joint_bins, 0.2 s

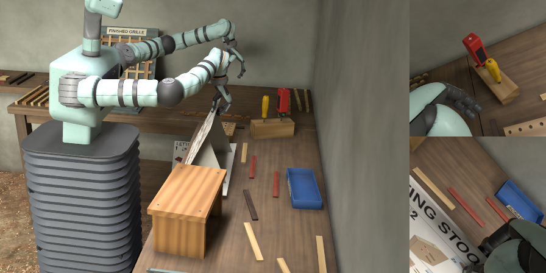R joints 97 22 -63 73 122 -119 111, 492 56 254, -50 1 -86, 86 0 -50, 0, tips 13 33 104, 18 42 105, 3 42 104. L joints 53 81 -23 78 120 -109 68, 520 469 282, -26 -32 -91, -88 -30 36, 55, tips 13 -5 105, 17 -73 106, 3 -73 105. Torso joints 240. Base. Camera 683 -1586 893, -13 90 -41, 99 15 2

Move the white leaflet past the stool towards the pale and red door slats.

126 124 130 118 122 129 120 0 128 128 128 128 128 128 128 128 128 128 128 128 128 128 128 128 174 128 128 128 128 128 128 128 128 128 128 128 128 128
